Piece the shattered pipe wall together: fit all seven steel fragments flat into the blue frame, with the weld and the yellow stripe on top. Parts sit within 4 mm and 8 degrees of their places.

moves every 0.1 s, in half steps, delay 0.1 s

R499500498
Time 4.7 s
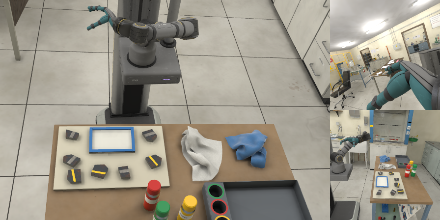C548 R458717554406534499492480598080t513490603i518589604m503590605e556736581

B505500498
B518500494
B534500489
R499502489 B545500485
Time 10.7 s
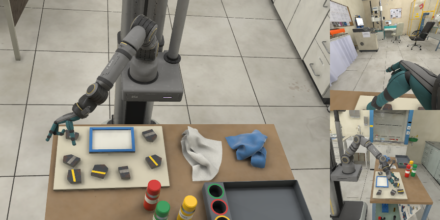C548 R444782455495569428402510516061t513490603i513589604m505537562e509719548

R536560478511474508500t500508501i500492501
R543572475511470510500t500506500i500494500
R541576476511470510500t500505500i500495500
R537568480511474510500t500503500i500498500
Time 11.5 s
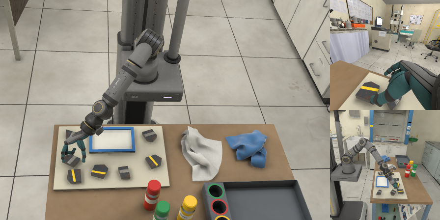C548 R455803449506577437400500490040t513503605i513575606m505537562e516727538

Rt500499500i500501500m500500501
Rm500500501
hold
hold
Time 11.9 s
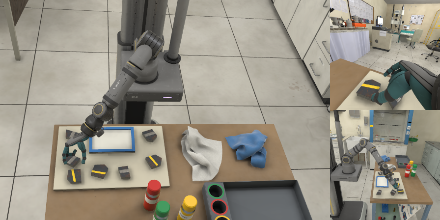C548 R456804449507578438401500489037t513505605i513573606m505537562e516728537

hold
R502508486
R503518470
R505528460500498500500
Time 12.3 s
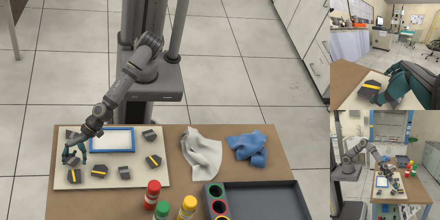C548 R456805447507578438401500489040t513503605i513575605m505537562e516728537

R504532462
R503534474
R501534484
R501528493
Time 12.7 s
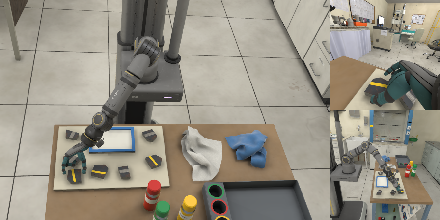C548 R456811441507578438401500489040t513503605i513575605m505537562e514734532

R499520498
R500510500
hold
hold
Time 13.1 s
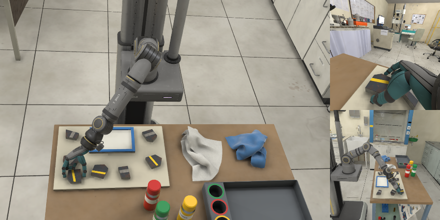C548 R456815440507578438401500488040t513503605i513575605m505537562e516738529

hold
Rt500504500i500496500
hold
Ri500496500
Rt500503500i500496500
Rt500503500i500495500
hold
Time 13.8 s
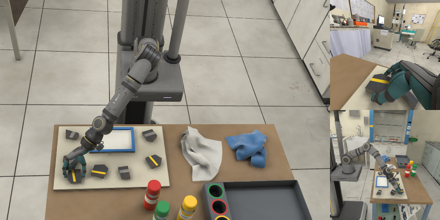C548 R456815440507578438401500489034t513507605i513570606m505537562e516738529

Rt500503500i500501500
Rt500503500
Rt500502500i500496500
Rt500507499i500490499m500500498
Rt501512499i501485498m500500497
Rt501513498
R502488504500496500500t501514498i501485498m500500497
R503468510500492500500
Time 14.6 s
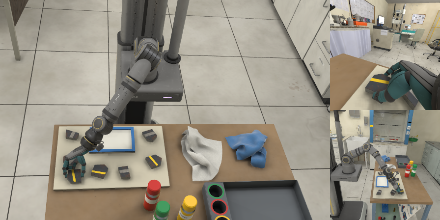C548 R456815440507578438401500489029t513510605i513567605m505537560e516738529

R506452530501474502500m500500497
R514450562500448500500e504442545
R524458591500424500500e498442550
R531470605502410499500m500500498
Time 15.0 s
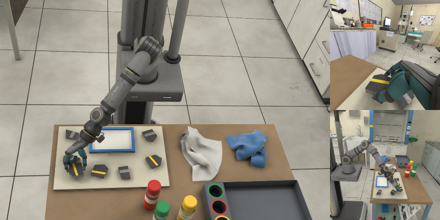C548 R458808445516578440404499473029t512510604i512567605m505537557e516731534

R532480607500406500500
R532488607501404497500
R533492604501406497500m500500498
R532496602501410497500
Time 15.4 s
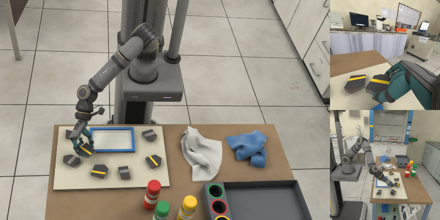C548 R464804463543578455429499430029t512510604i512567605m505537555e510723542

R529500593501418497500
R525504579502428499500
R520506559502442499500e479520484
R515508544502458499500
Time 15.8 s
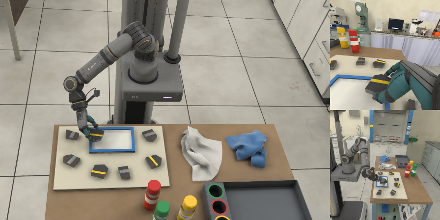C548 R471804484561578488482500402029t512510604i512567605m505537553e502724543

R510508526501472497500
R504506513
hold
hold
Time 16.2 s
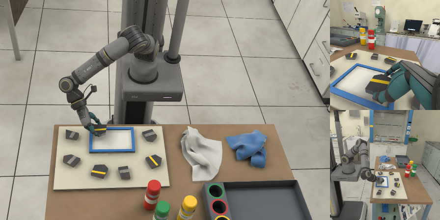C548 R473806490563578501502500400029t512510604i512567605m505537553e500727541

hold
R499502498
R499508498501500497500
R499516498
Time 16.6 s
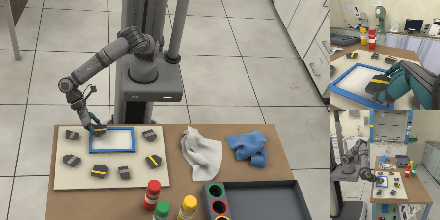C548 R473807490563578502502500400029t512510604i512567605m505537553e500727540

R499522498
R500524500
R498522501
R497514504
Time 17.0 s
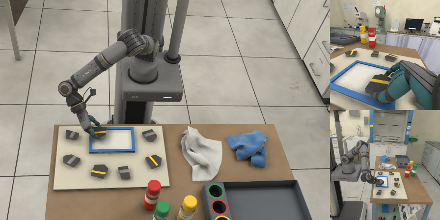C548 R473810490564577502502500400029t512510604i512567605m505537553e499729538

R494508505
hold
hold
Rt499513499m500501499
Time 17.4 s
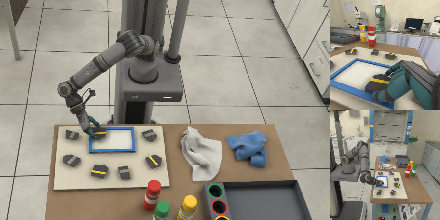C548 R473812491564577502502500400029t514510604i512567605m505537553e498731538

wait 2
R498502501499500498500t499507499i501492499
Rt500500499i500499500m500499501
Rt500499500i500501500
R500496500t499498500i500501500
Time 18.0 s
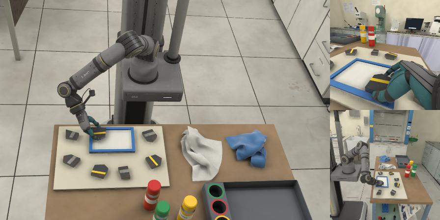C548 R472813491564576502503501400030t515510604i512569605m505537553e497731538

R504478498499498503500t499497500i500502500
R507458492500490509500t499497500i500502500
R518450478497470521500t500497500i500503500
R528456462494448534500t499498500i500502500m500500504
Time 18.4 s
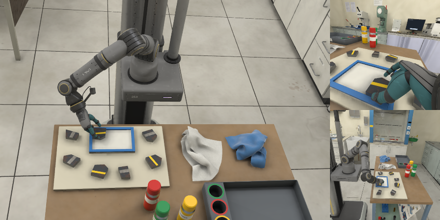C548 R473808490561579504506500400034t514507604i512571605m505537553e499729539

R539466452489432541500t499499500m500500505
R545476450483424544500t499500500m500500505
R545482450476422543500m500500505
R545486450471422541500m500500504
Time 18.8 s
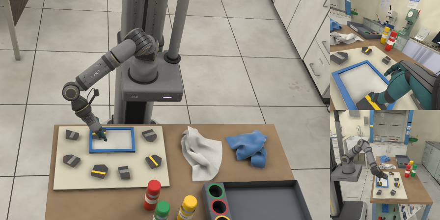C548 R478803483538591518542500409036t513506604i512573605m505537558e504728538

R544490452465422537500m500500503
R544492454461422534500
R543494455458420527500
R543496455455420522500
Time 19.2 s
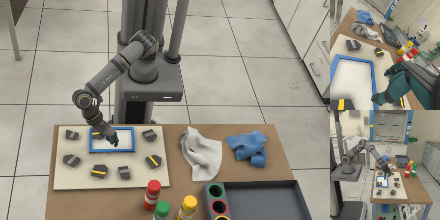C548 R487801472503600505585500448036t513506604i512573605m505537562e509728537

R538500455451420515500
R536502456451422508500
R533504458452426501500
R530506461454430498500
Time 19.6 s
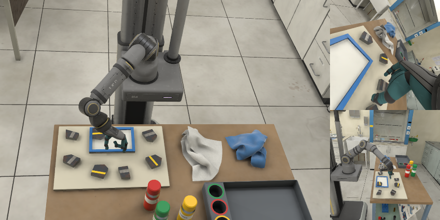C548 R494801463499596474600500497036t513506604i512573605m505537562e510730535

R526508465459438493500
R519508471467448491500
R514510478476462492500
R508510485484474494500
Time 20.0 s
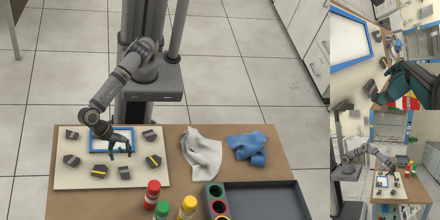C548 R499802456517587454594500535036t513506604i512573605m505537562e506737531

R505508493491486495500
hold
hold
R500498500
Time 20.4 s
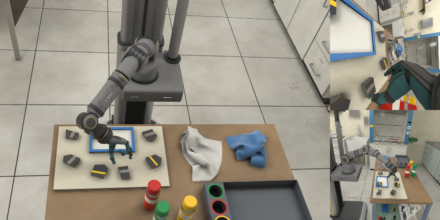C548 R500803455524584451590500544036t513506604i512573605m505537562e504741529

hold
R501500497t500503500i501498500
R506510486
R512522474t500508500i501493500m500500499
R515532471t500501500i500499500m500500501
R513538472t500506500i500494500m500500499
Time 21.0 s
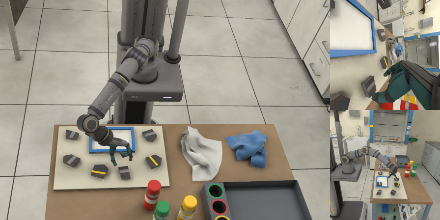C548 R501805452524584451590500543031t513509604i513570605m505537562e503743528

R508538480t500499500i500501500m500500501
R504534489
R501526497
R499520498
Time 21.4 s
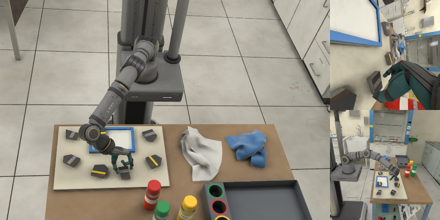C548 R503812448524584451590500544028t513511604i513568605m505536562e502750525

R500512500
hold
hold
hold
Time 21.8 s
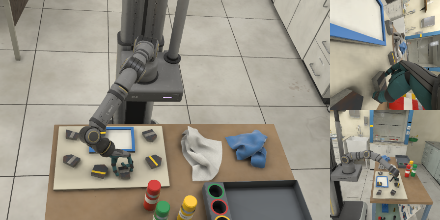C548 R503815448524584451590500543029t513510604i513569605m505537563e502751524

Rt500505500i500495500
hold
Rt500505500
Rt500504500i500495500
Rt500504500i500495500
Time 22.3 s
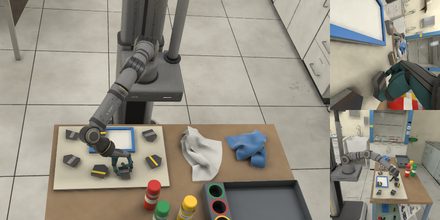C548 R503815448524584451590500543023t513515604i513564605m505537563e502751524

Ri500495500
Rt500502500i500497500
Rt500507499i500493499m500500498
Rt501512498i501488497m500500497
Rt501513497i502487496
R498488501500504500500t501515497i502485496m500500497
R497470504500510500500m500500497
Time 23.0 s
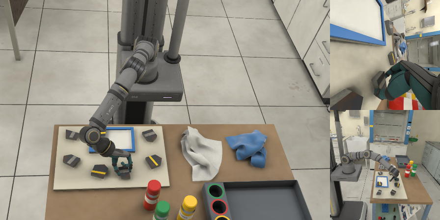C548 R503815448524584451590500543019t513517604i513561605m505537560e502751524

R493458508500528500500i501486497
R488460517500554500500m500500497
R481466525500576500500
R479474530500588500500
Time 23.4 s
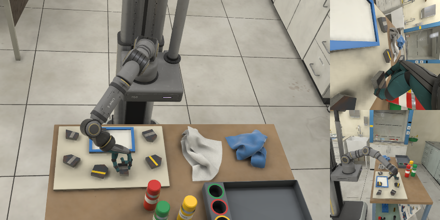C548 R502809449515584448596500527018t513517605i513560605m505537557e506741528

R477480531500592500500m500500498
R477488531500592500500
R476490529501592502500
R475492527503592501500m500501498
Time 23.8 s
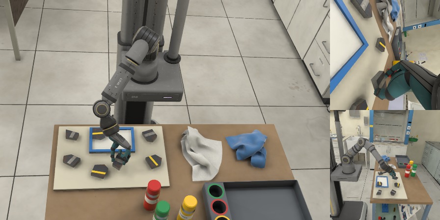C548 R497805454483584448595500469018t513517605i513560605m505537554e513724541

R476492525500592500500
R474492524500592500500
R474494524500592500500
R474496524503594501500
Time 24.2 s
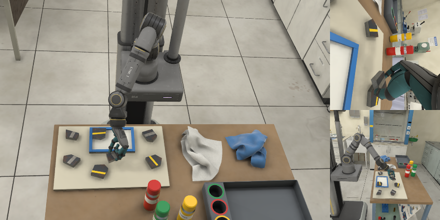C548 R491804460457584466561499421019t513517605i513560605m505538553e518716552

R476498523503594501500
R475496521501592502500
R473494518499592503500
R470494517499592503500
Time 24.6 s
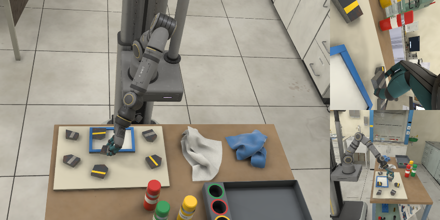C548 R486804466446584498505501400019t513517605i513560605m505538552e530717552

R468496517499594503500
R468498517499592503500
R468500517499590503500
R468502517501586502500
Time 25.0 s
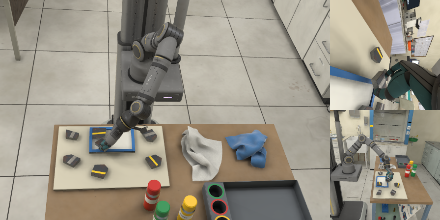C548 R480804471454584529447500415019t513517605i513560605m505538552e536724546

R470504517501578502500
R474504515500568500500
R479506512500552500500
R485508510500538500500
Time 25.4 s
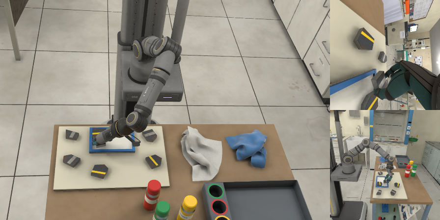C548 R476804475472584547415500448019t513517605i513560605m505538552e534733536

R489506505501524502500
R495502503
hold
R498498501500500500500
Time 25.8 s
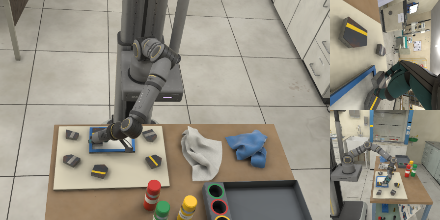C548 R474806477483584552405500470019t513517605i513560605m505538552e532738532

hold
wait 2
R498502501499502498500
R498508501498504496500
R498516501
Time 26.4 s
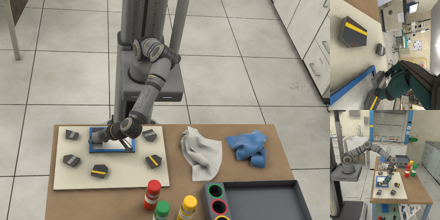C548 R474806477484584552404500471019t513517605i513560605m505538552e531738531

R499520503t499514497
R500518504
R500512504
R500510504
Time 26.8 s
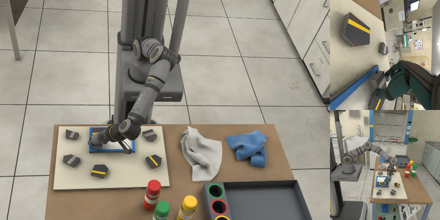C548 R473810477486584552404501472019t512517604i513560605m505538552e531739531

R499512503
R497510499
R496506495
R496502495
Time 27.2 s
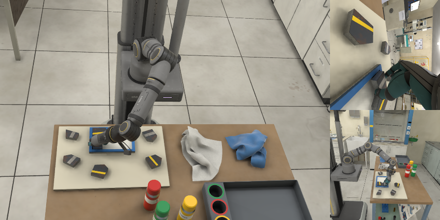C548 R473812478486584552404501472019t512517604i513560605m505538552e531740530

hold
hold
R497500499497500499500t501511498i501490498
R498500501495500498500t500504500i500496500
